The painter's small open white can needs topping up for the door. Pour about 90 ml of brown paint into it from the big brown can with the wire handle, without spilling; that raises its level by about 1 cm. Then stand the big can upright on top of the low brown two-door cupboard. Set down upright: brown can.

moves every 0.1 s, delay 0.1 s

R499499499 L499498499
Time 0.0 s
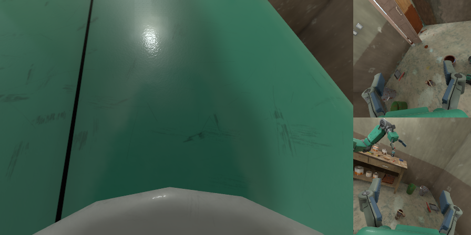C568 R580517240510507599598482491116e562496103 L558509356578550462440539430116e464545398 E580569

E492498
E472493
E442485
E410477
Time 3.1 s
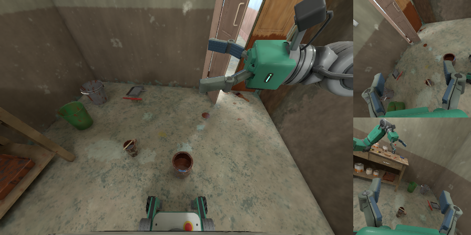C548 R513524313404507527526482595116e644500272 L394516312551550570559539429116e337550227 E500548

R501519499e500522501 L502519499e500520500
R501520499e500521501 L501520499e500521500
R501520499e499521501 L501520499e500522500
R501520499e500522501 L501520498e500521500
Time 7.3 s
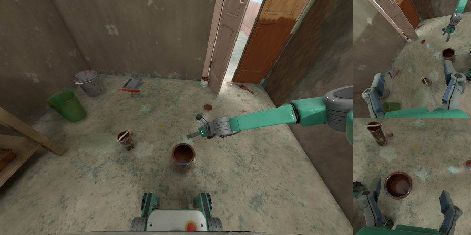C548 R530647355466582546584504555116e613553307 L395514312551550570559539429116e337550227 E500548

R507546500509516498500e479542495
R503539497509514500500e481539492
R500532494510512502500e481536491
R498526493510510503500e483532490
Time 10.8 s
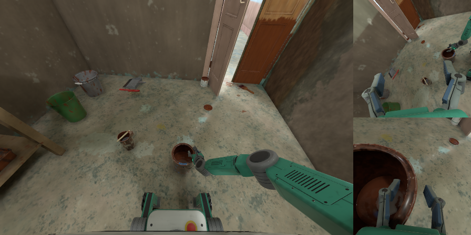C548 R532709354487564576599500517056e579604288 L395514312551550570559539429116e337550227 E500548

R500499500500500500460
R500498500500500500460
hold
hold
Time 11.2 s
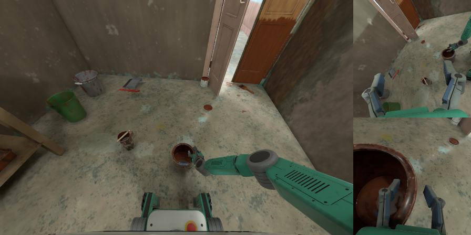C548 R532709354488564576599500517050e579604288 L395514312551550570559539429116e337550227 E500548

R500499500500500501460
hold
hold
hold
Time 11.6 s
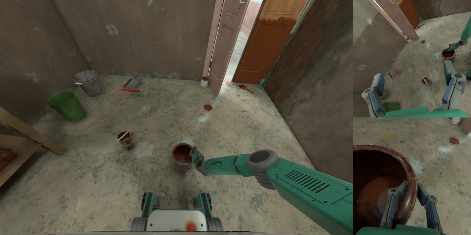C548 R532709354487564575599500516016e579604288 L395514312551550570559539429116e337550227 E500548

hold
hold
hold
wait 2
R502490499
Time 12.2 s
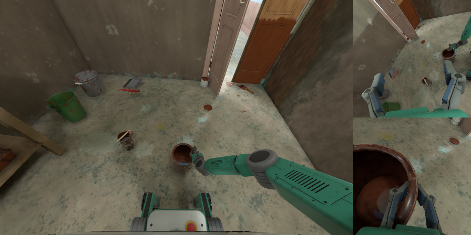C548 R532709354488565575599500517008e578604288 L395514312551550570559539429116e337550228 E500548

R502481499
R500468502
R501460504
R498454502
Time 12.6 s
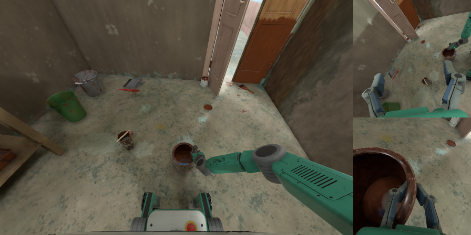C548 R533702353490565576599497517010e584600291 L395514312551550570558539429116e337550227 E500548

R500446500500499504500
R506445500
R514450500501500503500
R523459498501500502500
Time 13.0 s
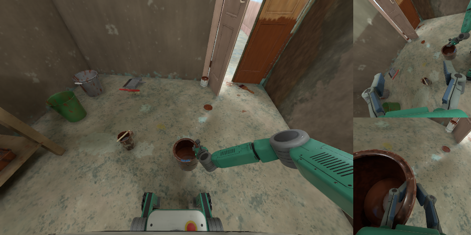C548 R535683352489565575598497517010e596588298 L395514311551550570559539429116e337550227 E500548

R531465497501499501500
R537472495501499500500
R539477495501499499500
R540479494501499499500
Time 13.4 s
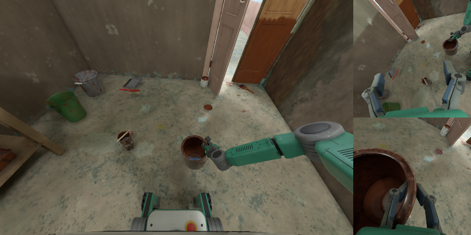C548 R550672350490565576598493519010e611577298 L395514311551550570558539429116e337550227 E500548

R541480494501500500500
R541480494501500500500
R542481493501499499500
R542482493501499499500
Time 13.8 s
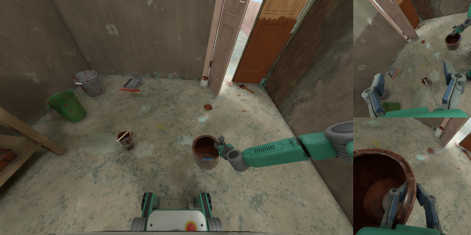C548 R567666347493564577597488520010e625569293 L395514311551550570558539429116e337550227 E500548

R540483493500500499500
R532484494500500500500
R522487495501500501500
R511492496
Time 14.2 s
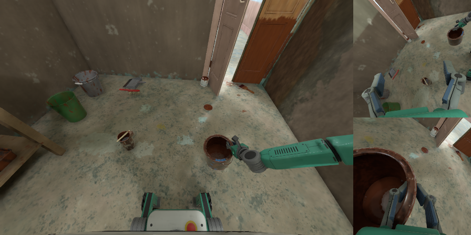C548 R583661345495563577596483521009e636562286 L394514311551550570558539429116e337550227 E500548

R503495498499500502500
hold
R500494499500500503500
R500494498500500504500
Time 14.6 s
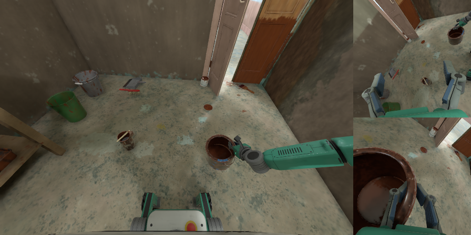C548 R585661344495563577596482521009e638561284 L394514312551550570558539429116e337550227 E500548

R500494498499500504500
hold
R500495499
hold
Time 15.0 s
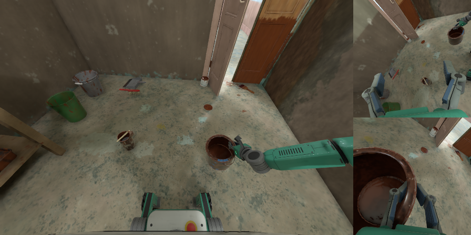C548 R585661344494563577596484521009e638561284 L394514312551550570558539429116e337550227 E500548

R499495499500500504500
R499495498499500504500
L498498498501499499500
L496498498
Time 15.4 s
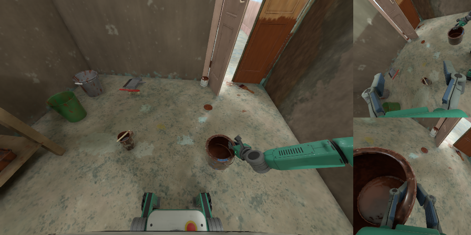C548 R584661344493564577597485521009e638561284 L394514312551550570559539429116e337550227 E500548

L495498497501498498500
L494497496501497498500
L493497496501496497500
L492497496501496496500
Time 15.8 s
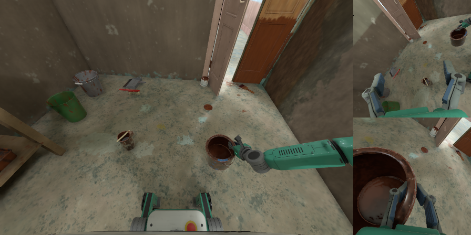C548 R585661344493564577597485521009e638561284 L392513311550547572562538432116e337553226 E500548

L490498496501496495500
L488497495502495495500
L487497494502494495500e504517500
L487498494502493494500e505519501
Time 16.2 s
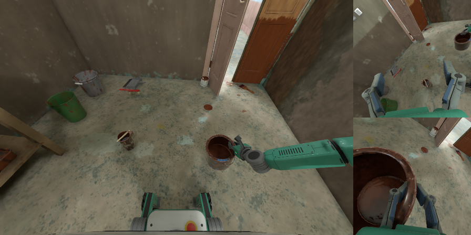C548 R585661344493564577597485521009e638561284 L387513310548542577570535437116e338558225 E500548

L485499495502493492500e506520500
L484499493502493492500e507521500
L483499493503492491500e508522500
L483500493503492490500e510523502
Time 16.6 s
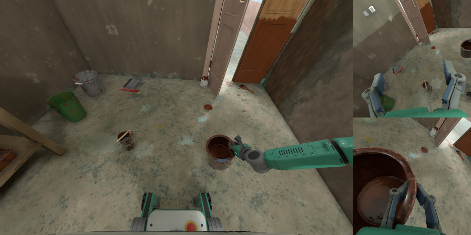C548 R585661344493564577597485521009e638561284 L381513307544535583580528446116e341567225 E500548

L482501492502491489500e511525502
L481502492502491488500e512525503
L480503492503491487500e514527505
L480504492503491486500e516528507
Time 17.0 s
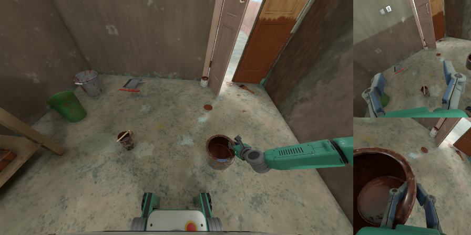C548 R585661344493564577597485521009e638561284 L373514305537524589590514458116e346578226 E500548

L481506492503491485500e518529509
L481508493503491484500e521530511
L481510493503491482500e523529513
L481512493502491481500e525529515
